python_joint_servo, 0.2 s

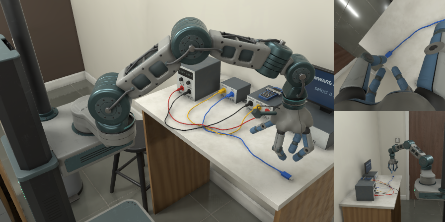R joints 88 -53 47 68 6 62 -43, 463 -472 94, 1 -7 -100, 100 4 0, 25, tips 0 -22 158, 127 0 135, 0 22 158, -28 0 157. Torso joints 582. Base. Camera -217 -859 701, 47 71 -53, 81 -58 -5
arm.servo_j([1.535, -0.920, 0.825, 1.191, 0.108, 1.081, -0.754])
arm.gripper.move(0.025)
arm.move_thumb(0.000, -0.022, 0.158)
arm.move_index(0.127, 0.000, 0.135)
arm.move_middle(0.000, 0.022, 0.158)
arm.move_ring(-0.028, 0.000, 0.157)
torso.move(0.582)
base.move(0.000, 0.000, 0.000)

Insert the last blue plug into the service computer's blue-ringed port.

arm.servo_j([1.561, -0.953, 0.908, 1.190, 0.096, 1.000, -0.716])
arm.move_ring(-0.029, 0.000, 0.157)
